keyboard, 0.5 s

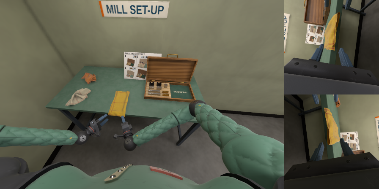R -152 715 375, -37 17 91, -6 -98 16, 53. L -297 715 391, 55 17 82, -9 99 -14, 50. Base. Head 3 47. Camera 1586, 0 74 68, 100 0 0

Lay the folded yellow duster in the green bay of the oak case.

R> a4 f3 w10 L> d10 f2 w8 z6
